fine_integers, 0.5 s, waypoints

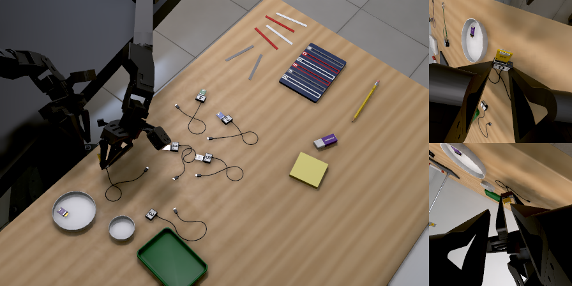R 292 -158 80, 84 -32 -43, -5 76 -65, 31. L 364 -165 42, -4 -68 -73, -3 73 -68, 24. Camera 875 -709 1279, -22 50 -84, 86 51 7
29231,-15750,7996,-4626,20443,-7284,3111,36372,-16535,4220,282,-28835,11273,2428

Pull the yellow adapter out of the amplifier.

30629,-15048,7121,-4774,19899,-7618,3096,36373,-16535,4222,262,-28858,11273,1428
